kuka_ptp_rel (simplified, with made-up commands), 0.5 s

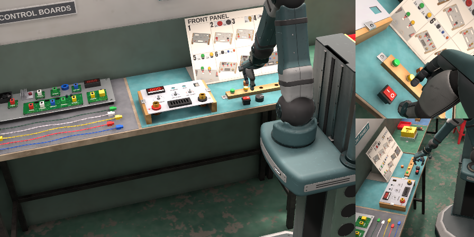R joints 94 14 134 -4 -7, 40 -449 100, -7 1 -100, 2 -100 -1, 22, tips 15 21 125, 16 72 125, 6 44 74. Torso joints 587. Base. Camera 662 1176 1117, -16 -81 -56, -97 23 -6

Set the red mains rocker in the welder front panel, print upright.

PTP_REL {A1 -1.24, A2 8.84, A3 -0.87, A4 -8.45, A5 0.26}
GRIP(21.9)
